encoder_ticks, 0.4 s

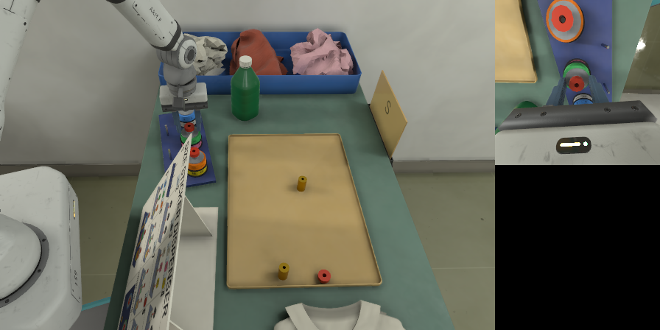R joints -39 39 109 -1 31 141, 455 318 76, 0 -1 -100, -98 19 0, 41. Torso joints 489. Base. Camera 365 -398 720, 22 62 -75, 95 -32 1
1604,2493,3294,2040,2406,3648,41,489,0,0,2048

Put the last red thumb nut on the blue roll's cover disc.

1605,2485,3294,2041,2413,3648,41,489,0,0,2048
